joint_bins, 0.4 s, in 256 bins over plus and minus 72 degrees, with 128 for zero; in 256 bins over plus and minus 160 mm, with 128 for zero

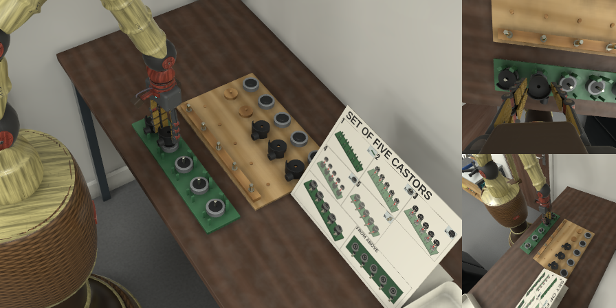R joints -25 12 41 106 1 21 -2, 429 191 83, 0 0 -100, 45 -89 0, 54. Torso joints 258. Base. Camera 314 -1071 1491, 14 62 -77, 97 -23 -1

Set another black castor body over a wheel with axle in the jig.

128 129 128 128 128 127 128 87 128 128 128 128
